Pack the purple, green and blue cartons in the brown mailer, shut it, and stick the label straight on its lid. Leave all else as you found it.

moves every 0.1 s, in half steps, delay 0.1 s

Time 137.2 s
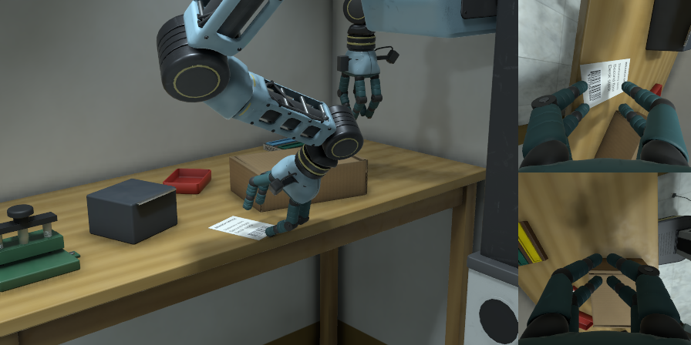C516 R551579638499600503541503409005t519490631i519511631m481510631r481489631e618517600 L500608560446575537438434543045t518530631i519469631m481469631r481529631e476530499

L483506508
L482506509m500500501
Li500501501
Lm500502501
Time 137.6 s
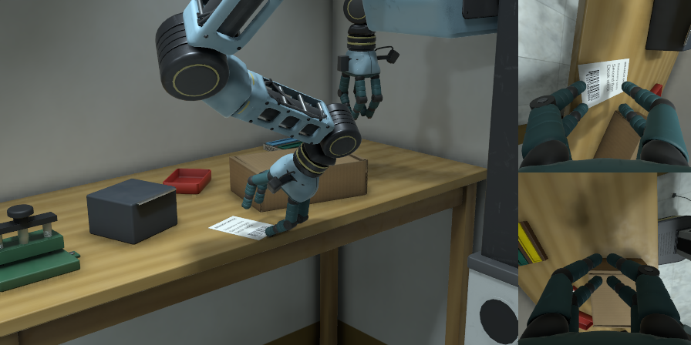C516 R551579638499600503541503409005t519490631i519511631m481510631r481489631e618517600 L499608560447576537438435543047t518530631i519467631m481467631r481529631e475530499

Li500503500
Lm500503500
Li500504500m500504500
Lm500505500
Li500505501
Lm500506501
L483506508i500506501
L482504509m500506500
Li500507500m500507500
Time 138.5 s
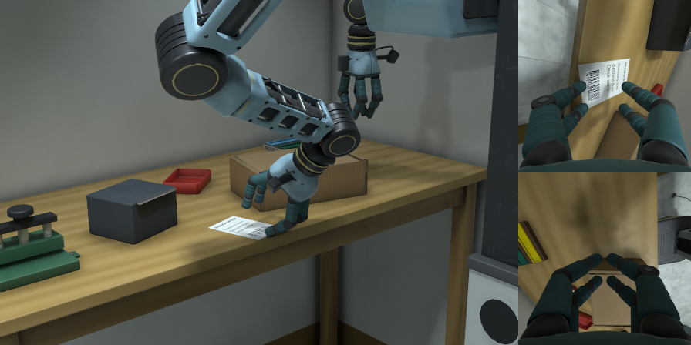C516 R551579638499600503541503409005t519490631i519511631m481510631r481489631e618517600 L499608560447576537437435544047t518530631i519467631m481467631r481529631e475530499

L480504510
L480504510i500508500m500508500
L480502510i500509499m500509499
Li500510499m500510499
Li500511499m500511499
Li500512499m500512499
Li500513498m500513498
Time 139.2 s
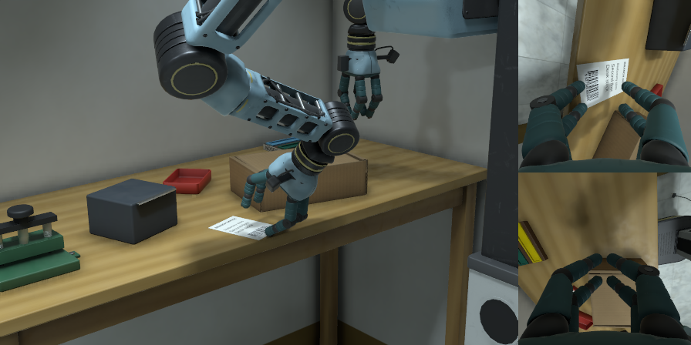C516 R551579638499600503541503409005t519490631i519511631m481510631r481489631e618517600 L499607561447577537437436544048t518530631i519466632m481466632r481529631e475529499

Li500514498m500514498
Lm500515498
Li500515498m500515498
Lm500516498
Li500516497m500516497
L480502510i500517497m500517497
Lm500518497
L480500510i500518497
Lm500518497
L480498510i500519497m500519497
hold
Li500520496m500520496
L480498510m500521496
Li500521496
Li500522496m500522496
Lm500522495
Li500524495m500505499
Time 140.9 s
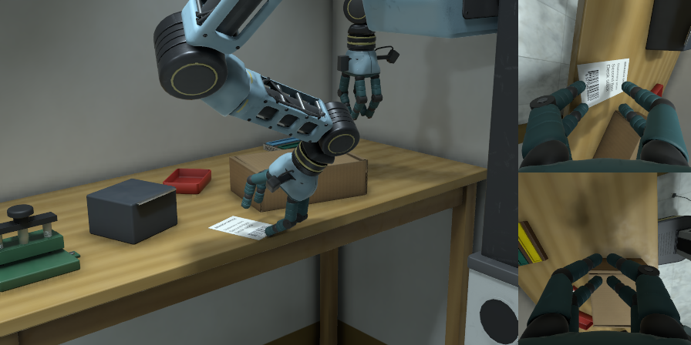C516 R551579638499600503541503409005t519490631i519511631m481510631r481489631e618517600 L499607561447576537437436544049t518530631i519465631m481475630r481529631e475529499

Li500526495m500489502
Li500527494m500485503
Li500528494
Li500529494
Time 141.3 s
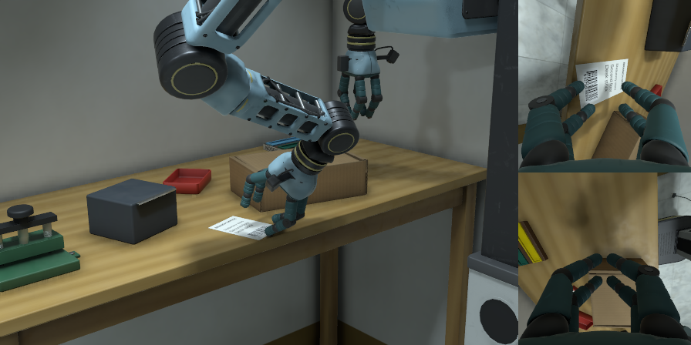C516 R551579638499600503541503409005t519490631i519511631m481510631r481489631e618517600 L499607561447576536437436543050t518530631i519465631m481476630r481529631e475529499

L483500508i500530493
hold
L485500506i500531492
Li500532492
L485498506i500533491
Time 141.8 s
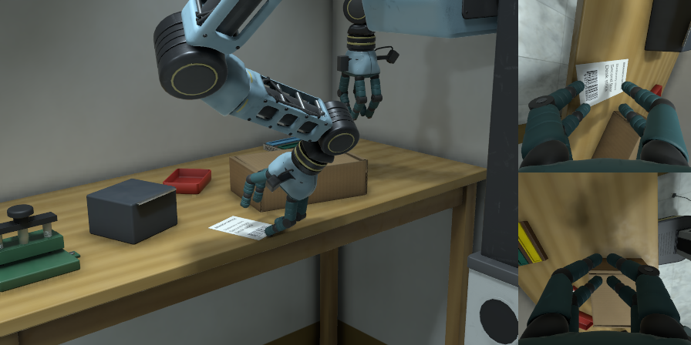C516 R551579638499600503541503409005t519490631i519511631m481510631r481489631e618517600 L499607561447576536437436543049t518530631i519465631m481471631r481529631e475530499

Li500502500
Li500482505
Li500478506
hold
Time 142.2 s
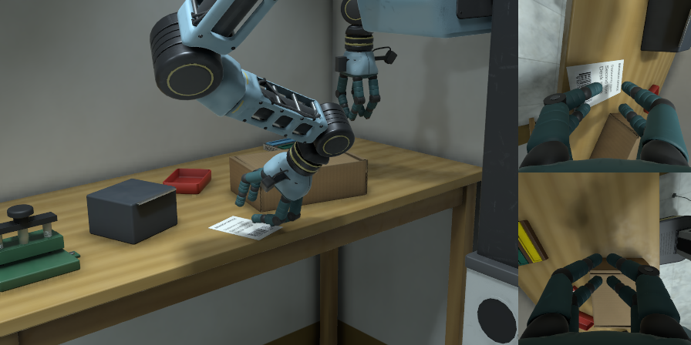C516 R550579639499600503541503409005t519490631i519511631m481510631r481489631e618517600 L497607562445575538438434542029t518530631i519485628m481471631r481529631e475529499

Li500492501
hold
hold
hold
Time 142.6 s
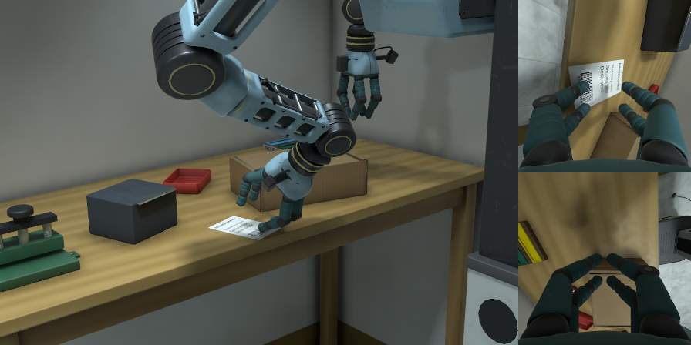C516 R551579639499600503541503409005t519490631i519511631m481510631r481489631e618517600 L497607562445575538439433542044t518530631i519471631m481471631r481529631e475529499

hold
L492496486498500497500
L484492475495500494500
L477492470491500492500
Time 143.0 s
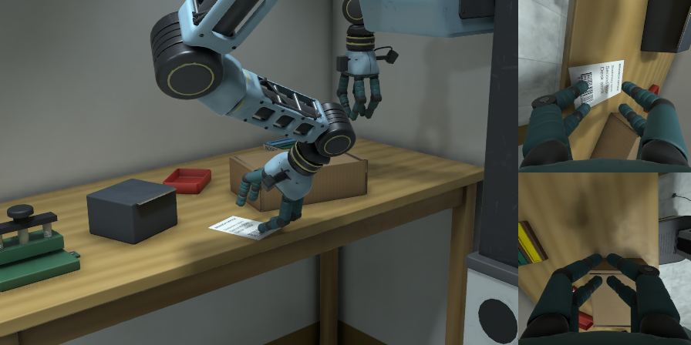C516 R551579639499600503541503409005t519490631i519511631m481510631r481489631e618517600 L496607561446575537438434543044t518530631i519470631m481471631r481529631e474529499

L477496470488500491500
L477498472488500491500
L478500474487500492500
L478500474486500491500e476480488
